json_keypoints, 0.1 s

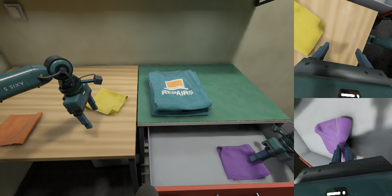R 418 -460 699, -1 56 -83, 1 -83 -56, 11. L 490 210 893, 0 -22 -98, -100 -6 1, 84. Base. Head 0 40. Camera 114 0 1296, 77 0 -64, 0 -100 0
{"right": {"points": [419.2, -527.1, 798.7, 418.3, -446.8, 708.1, 418.5, -472.7, 690.6]}, "left": {"points": [489.5, 236.4, 1009.8, 438.2, 207.6, 893.0, 541.7, 213.3, 892.1]}, "base": [0.0, 0.0, 0.000], "head": [0.001, 0.698]}

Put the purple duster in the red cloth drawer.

{"right": {"points": [419.5, -529.9, 804.4, 418.6, -461.3, 705.2, 418.8, -484.0, 692.8]}, "left": {"points": [489.5, 236.4, 1009.8, 438.1, 207.6, 893.1, 541.7, 213.3, 892.2]}, "head": [0.000, 0.696]}
